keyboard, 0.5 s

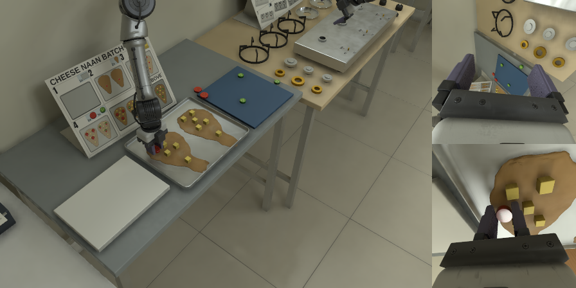R -209 1029 966, 1 100 0, 63 0 78, 27. L 462 774 1474, -54 71 45, 54 71 -46, 94. Base. Camera 1065, 0 72 69, 100 -1 0

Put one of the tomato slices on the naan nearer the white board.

R> f8 s1 z14
